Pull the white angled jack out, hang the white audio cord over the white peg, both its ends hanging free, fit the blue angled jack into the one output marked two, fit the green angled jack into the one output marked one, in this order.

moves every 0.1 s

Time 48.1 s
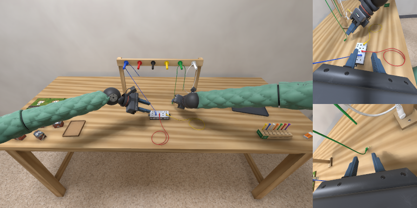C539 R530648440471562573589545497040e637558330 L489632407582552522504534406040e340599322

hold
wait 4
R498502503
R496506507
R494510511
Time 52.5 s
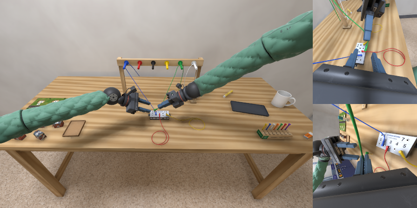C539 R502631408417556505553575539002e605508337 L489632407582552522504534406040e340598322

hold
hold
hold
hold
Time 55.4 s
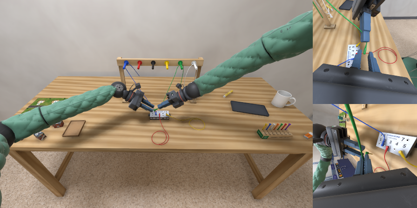C539 R501631407417556505553575539002e605508337 L494636408584554491479516404020e352605331

L508503498
L506501498500500500480
hold
hold
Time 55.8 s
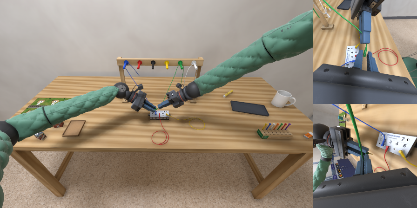C539 R501631407417556505553575539002e605508337 L497637408584554490478516404007e353605332

hold
R500498499500500500523
hold
hold
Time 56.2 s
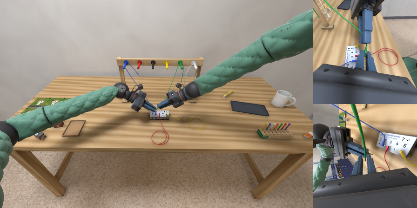C539 R501631407417556505553575539023e604508337 L497637408584554490478516404007e353605332

R501499499
R503499498
R509497492 L501499499
R517496488501501500516e513503496 L501499499500499501500
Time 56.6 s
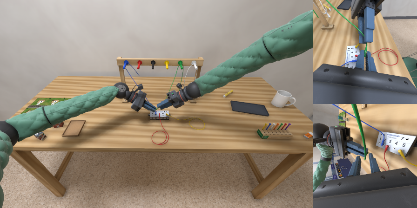C539 R503631406417556505553575539025e606507336 L497637408584554490479516404007e353605332

R528503493501505497500e521507494 L501499499498495502500
R536513501501509494500e522512495 L501499501496489503500
R536521511502511492500e516516499 L501500505493481505500
R531524517502511491500e507518504 L500502507491474507500
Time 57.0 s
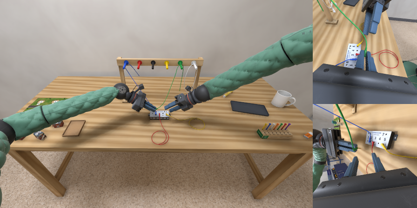C539 R516636407423562515562570535041e617510333 L497637409582558500493509401007e351602333

R522520516502509493500e501516506 L499503507490471508500
R513512509501506496500e497512506 L498502506489471507500
R508506505501504497500 L498501506489471507500e508507505
R505502502 L498502505489470508500e516529502
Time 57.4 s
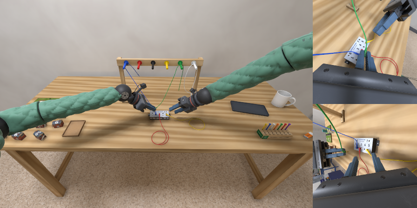C539 R522642412429566523570565529041e619513333 L496639412572566520530497405007e350597333

L498504505488468509500e521530505
L497503506487466509500
L497503506487464510500
L497504505486463510500
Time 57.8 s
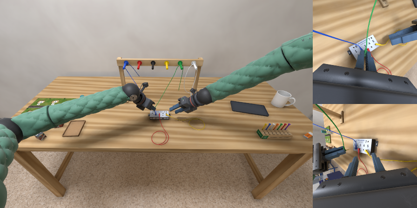C539 R523643413430567524571564529041e619513333 L494641415545581538576488436007e358605337

L497503503486464510500
L496502502486463510500
L495503501486464510500
L496503500486466510500e538497526
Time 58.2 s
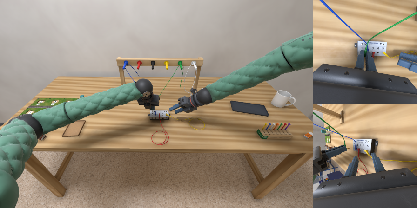C539 R522643413430567524571564529041e618513333 L492643417513593536599491486007e371608346

L497504500488470509500e533493523
L498507499493481506500
L500511498
L500509498499499500500
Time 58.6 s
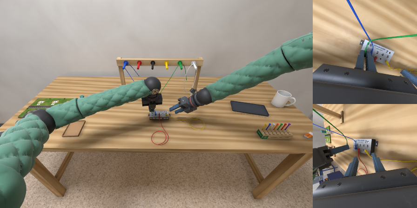C539 R522643412430567524571564529041e618513333 L491647417496596526599500516007e378607351

R500498498 L501505498
hold
R501499499 L501500499
hold
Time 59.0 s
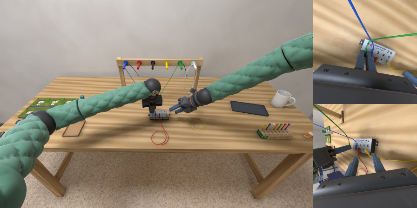C539 R522643412430567524571564529041e618513333 L491649417497597526599499516007e379608350

hold
hold
hold
R500498498
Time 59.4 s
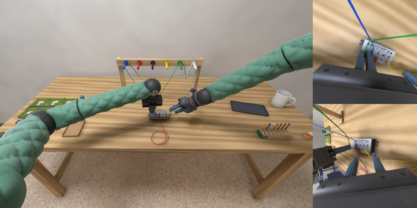C539 R522643412430567524571564529041e618513333 L491649417497597526599499516007e379608350

R499498498 L500498499
hold
L500498499
R501499499
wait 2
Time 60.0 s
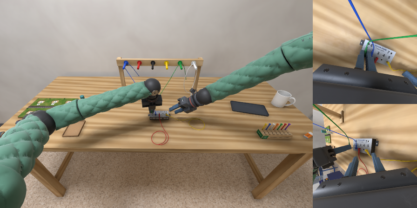C539 R522643412430567524571564529041e618513333 L491649417497597526599499516007e379607350

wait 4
L501500499501500501500
L502501499
L502502499501499501500
L502503499
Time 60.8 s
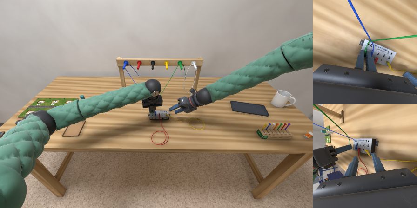C539 R522643412430567524571564529041e618513333 L491650417495596527599500516007e379608351

L501504499
L501505499
L500504499
L500503499
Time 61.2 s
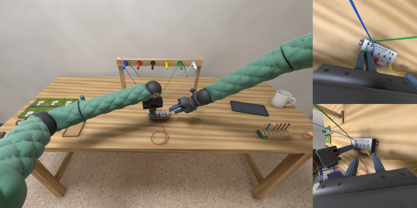C539 R522643412430567524571564529041e618513333 L491652417495596527599500517007e379609350

L500502499
hold
hold
hold
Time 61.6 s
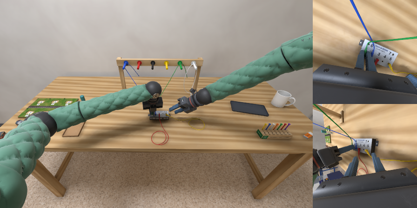C539 R522643412430567524571564529041e618513333 L491652417495596527599500517007e379609350

hold
L500503499
L500505499
L500507498
L500509498
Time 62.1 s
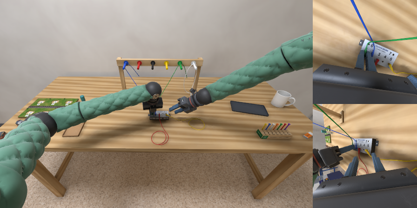C539 R522643413430567524571564529041e618513333 L491653418495596527599500517007e379610350

L501510498
L501508498
hold
hold
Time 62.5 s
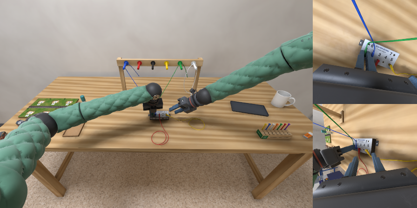C539 R522643413430567524571564529041e618514334 L492654418495596528599500517007e380610350

L500504498
L500501498
L500499498
L501497498
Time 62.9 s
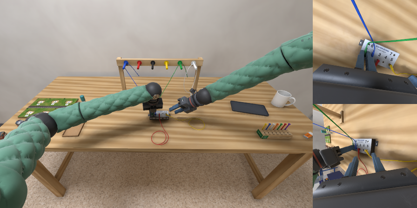C539 R522643412430567524571564529041e618513333 L491654417495596527599500517007e380610350

hold
hold
L501498498
L501499498500500500510
L501500498500500500505
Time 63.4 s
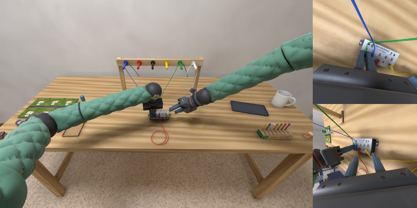C539 R522643412430567524571564529041e618513333 L491654417495596527599500517011e380610350

hold
L501499499
R501499498 L501497499
R504497492 L500490499
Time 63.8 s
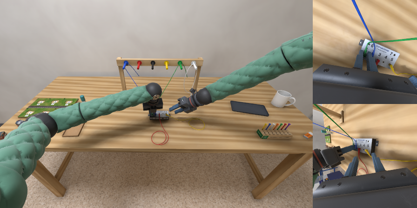C539 R522643412430567524571564529041e618513333 L492654417495596527599500517012e380610350

R507494485 L500481498500500500540e503492506
R511491476 L498470493500500500540
R513490469 L496462486500500501540
R514490466 L494458477500500500529
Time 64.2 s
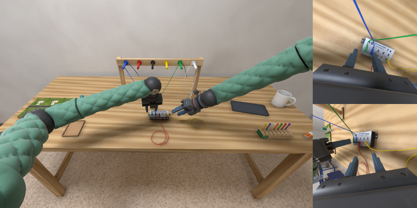C539 R526640403430567524571564529041e626510327 L490643414495596527599501517051e378605351

R514491468 L492460473500500500500
R512492473 L491466474e492488500
R509494479e512502492 L493473479
R506496486 L496482486
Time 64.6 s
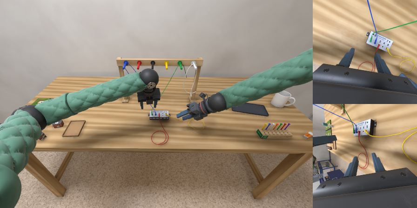C539 R531637392430567524571564529041e635508321 L487628405495596527599500516060e372600351

R504497491 L498489492
R502497495 L499494496
hold
hold
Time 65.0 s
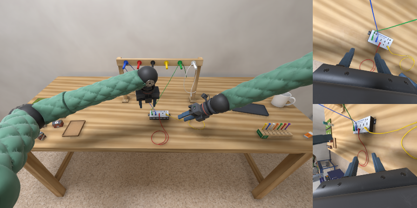C539 R532636390430567524571564529041e637508319 L486625403495596527599500517060e372599350

hold
hold
hold
L501498499
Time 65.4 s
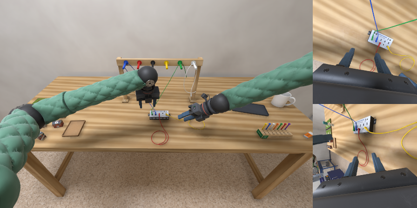C539 R532636390430567524571564529041e637508319 L486625403495596527599501517060e372599350

hold
hold
hold
hold
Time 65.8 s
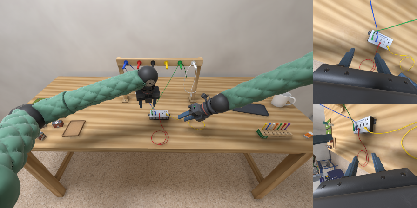C539 R532636390430567524571564529041e637508319 L486625403495596527599501517060e372599350

done
